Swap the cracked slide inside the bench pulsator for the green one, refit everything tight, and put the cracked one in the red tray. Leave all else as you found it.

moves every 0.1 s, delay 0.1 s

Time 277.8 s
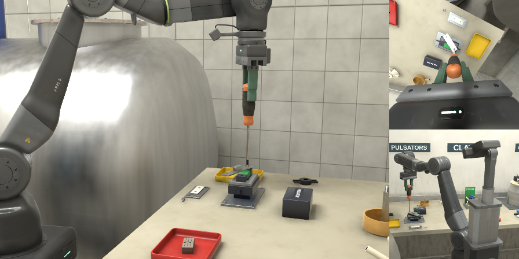C511 R532536528499600500505500600031e441475516

R498501499500558500500
R498501499501558500500
R498501499501558500500
R498501499500558500500
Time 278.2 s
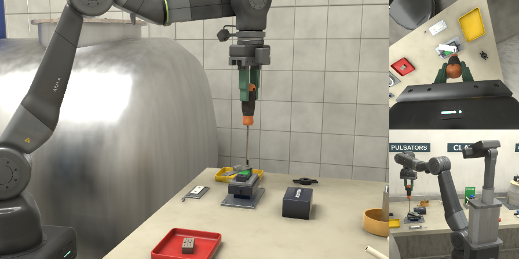C511 R532536528499600501572500569031e440474515

R498501500500554500500
R498501500500534500500
hold
hold
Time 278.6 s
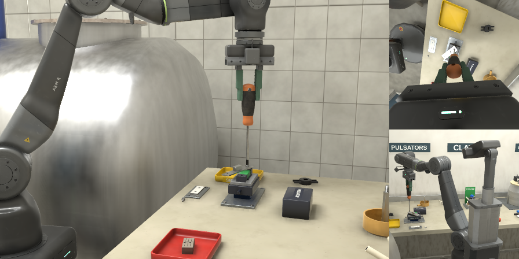C511 R531536528500600501600500506031e440474515

R499501499500501500500
hold
hold
R499498499
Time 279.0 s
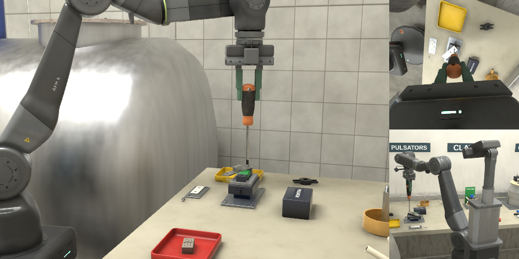C511 R531536528500600501600500504031e439474515

R499496499500496500500
R499496499500476500500
R499497499500455500500
R499498499500446500500
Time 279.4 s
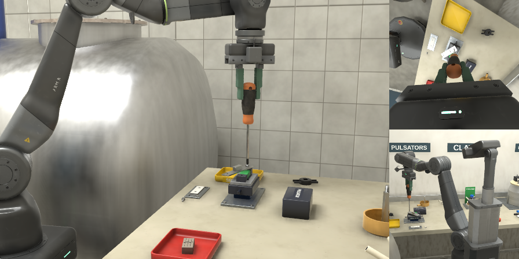C511 R531535528500600501596500528031e440474515

R500499499500444500500
R500499500500443500500
R500499500500443500500
R499499500500443500500
